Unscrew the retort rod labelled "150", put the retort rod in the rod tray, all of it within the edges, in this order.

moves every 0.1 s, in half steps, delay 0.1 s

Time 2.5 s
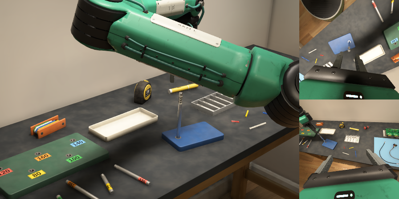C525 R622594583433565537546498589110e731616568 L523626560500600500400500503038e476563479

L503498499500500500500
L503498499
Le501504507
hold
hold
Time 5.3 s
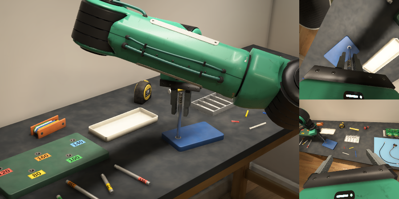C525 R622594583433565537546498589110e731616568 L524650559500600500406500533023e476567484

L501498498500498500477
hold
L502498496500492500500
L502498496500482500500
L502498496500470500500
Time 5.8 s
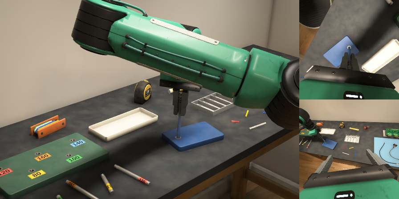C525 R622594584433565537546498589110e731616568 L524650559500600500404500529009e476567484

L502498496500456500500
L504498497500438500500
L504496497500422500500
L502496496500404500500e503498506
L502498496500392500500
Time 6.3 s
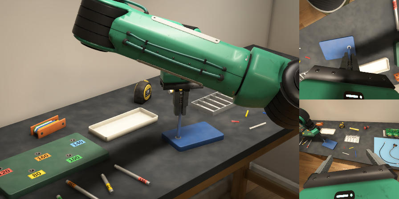C525 R622594584433565537546498589110e731616568 L524650559500600500403500474009e476565484

L502496496500386500500
L502496496500384500500e503492506
L502496496500384500500
L502496496500384500500
L502496496500386500500e505494507
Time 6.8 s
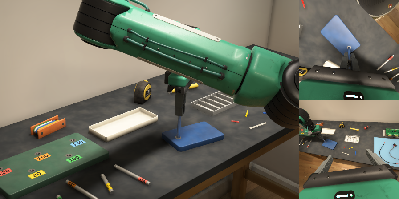C525 R622594584433565537546498589110e731616568 L524650559500600500476500403009e477564484

L502496496500386500500
L501496498500384500500
L501496498500384500500e505488507
L502496496500384500500
L502496496500384500500
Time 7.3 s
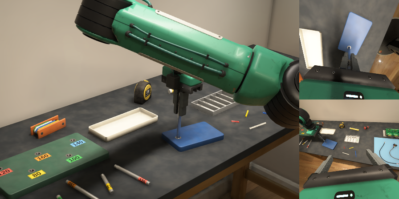C525 R622594584433565537546498589110e731616568 L524650559500600500574500433009e478561485

L502496496500386500500e507490508
L502496496500386500500
L502496496500384500500
L502496496500384500500e507486508
L502496496500384500500
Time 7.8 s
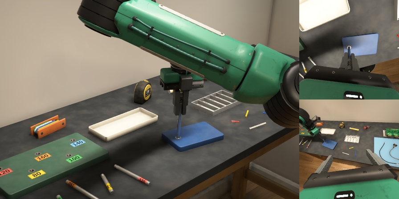C525 R622594584433565537546498589110e731616568 L524650559500600500594500534009e479558485

L502496496500386500500
L504496497500386500500e509484509
L504496497500384500500
L504496497500384500500
L504496497500386500500e512482511
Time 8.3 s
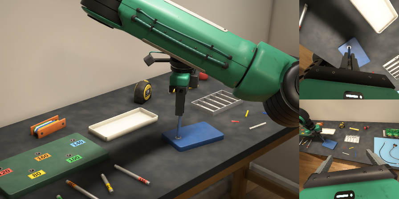C525 R622594583433565537546498589110e731616568 L523650559500600500515500599009e481554487

L503496499500384500500
L503496499500392500500
L503496499500432500500
hold
hold
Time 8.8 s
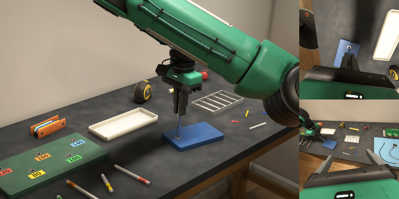C525 R622594583433565537546498589110e731616568 L524650558500600500436500577009e484548488

L503496499500500500500
hold
L503496499500502500510
L503496499500514500500e495512502
L501496498500532500500
L502496496500566500500
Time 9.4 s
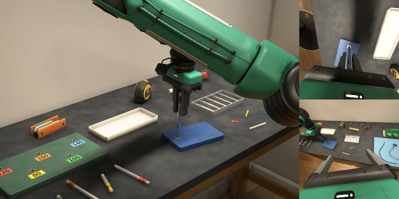C525 R622594584433565537546498589110e731616568 L524650559500600500442500581019e484549488

L502496496500598500500
L502496496500614500500
L501494498500616500500e490522497
L501490498500614500500
L501490498500614500500
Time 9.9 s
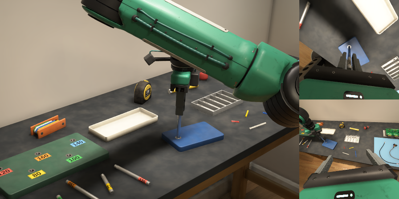C525 R622594584433565537546498589110e731616568 L524649559500600500531500595019e481553486

L503490499500616500500
L503488499500616500500e492516498
L501488498500616500500e491518495
L501488498500616500500e493514496
L501488498500616500500
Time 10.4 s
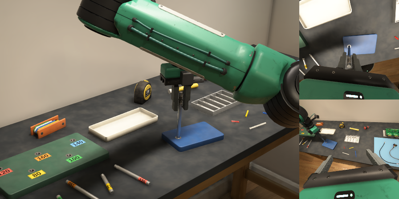C525 R622594583433565537546498589110e731616568 L524647559500600500599500517019e479557484

L504486497500614500500
L504486497501614498500
L501486498501616498500e494512494
L501486498500616500500e493514496
L501488498500616500500
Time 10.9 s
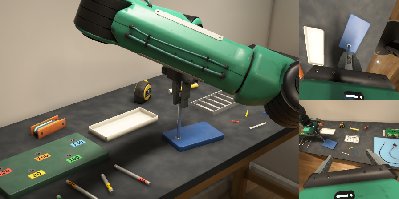C525 R622594583433565537546498589110e731616568 L524643559500600500561500421019e477560482

L503488499500616500500
L503486499500616500500
L502488496500614500500e497508501
L501490498500616500500e496512500
L501490498500616500500e497508501
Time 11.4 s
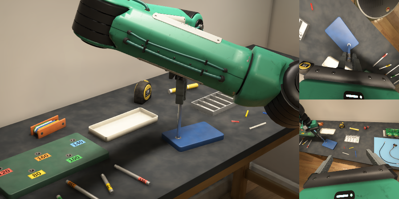C525 R622594584433565537546498589110e731616568 L524641559500600500459500409019e476562481

L503490499500614500500e497506501
L504492497500616500500
L501494498500616500500
L501494498500616500500
L503494499500608500500e498508504
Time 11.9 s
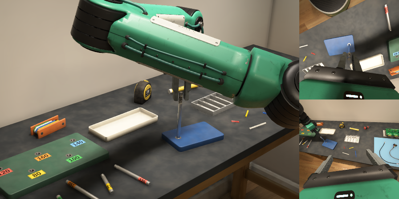C525 R622594584433565537546498589110e731616568 L524639559500600500400500493019e476564481

L504496497500568500500
hold
hold
L501498498
L501498498500498500481
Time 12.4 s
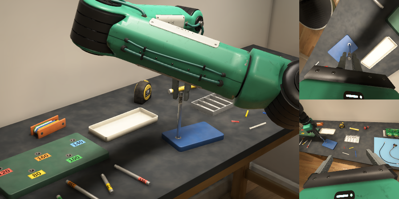C525 R622594584433565537546498589110e731616568 L524639559500600500406501533019e475566481

L501498498500486500500
L503498499502468501500
L504498497500434500500
L503498499500402500500
L503498499500388500500e503492504
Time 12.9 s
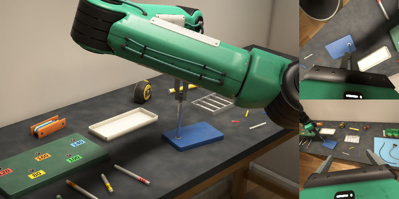C525 R622594583433565537546498589110e731616568 L524639559500600500400500497008e476565481

L501498498500384500500
L501498498500384500500
L503498499500384500500e503492506
L504498497500384500500
L501496498500384500500
